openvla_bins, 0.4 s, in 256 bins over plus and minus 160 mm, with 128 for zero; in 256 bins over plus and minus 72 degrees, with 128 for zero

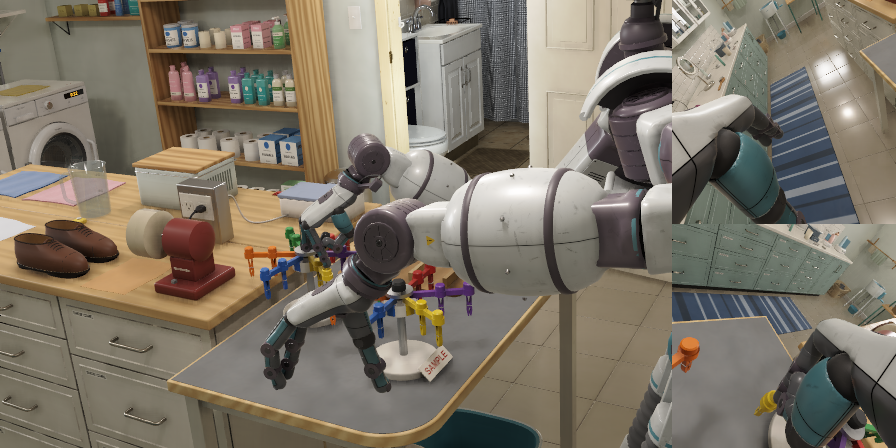R -21 80 1966, 9 94 34, -99 12 -7, 0, tips 30 54 100, 26 58 153, 9 55 93. L -7 209 1214, 9 93 35, 94 3 -34, 119, tips 21 14 152, 30 -130 154, 6 -130 154. Base. Camera 952, -9 -93 -35

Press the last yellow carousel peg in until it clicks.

127 116 123 128 128 128 0 128 128 128 128 128 128 128 128 128 128 128 128 128 128 128 255 128 128 128 128 128 128 128 128 128 128 128 128
